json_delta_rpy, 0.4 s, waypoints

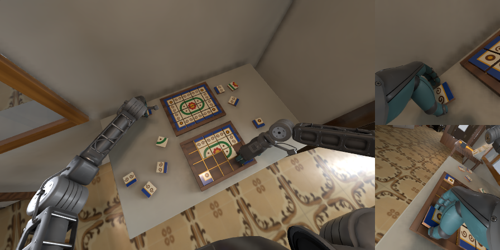R 245 -324 35, -6 -10 -99, -12 99 -9, 46, tips 15 15 124, 23 76 125, 6 76 125, -10 42 57. L 660 74 27, 1 1 -100, -100 0 -1, 58, tips 15 -10 124, 24 -83 126, 7 -83 125, -10 -40 66. Base. Head -19 67. Camera 215 -19 733, 37 -13 -92, -33 -95 0

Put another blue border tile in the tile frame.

{"right": {"position": {"x": -0.9, "y": 1.4, "z": -1.9}, "rotation": {"roll": 0.4, "pitch": -3.3, "yaw": 0.0}, "grip": 0.33, "thumb": {"thumb_x": 0.8, "thumb_y": 8.0, "thumb_z": -0.8}, "index": {"index_x": 0.3, "index_y": -3.6, "index_z": 0.1}, "middle": {"middle_x": -0.1, "middle_y": -3.6, "middle_z": -0.7}, "ring": {"ring_x": 0.0, "ring_y": -0.7, "ring_z": 0.8}}, "left": {"position": {"x": -0.1, "y": -0.9, "z": -9.1}, "rotation": {"roll": -0.1, "pitch": 0.0, "yaw": 0.0}, "thumb": {"thumb_x": 0.2, "thumb_y": 0.3, "thumb_z": 0.0}, "index": {"index_x": 0.0, "index_y": -0.2, "index_z": 0.0}, "middle": {"middle_x": 0.0, "middle_y": -0.2, "middle_z": 0.0}, "ring": {"ring_x": 0.0, "ring_y": 0.0, "ring_z": 0.1}}}
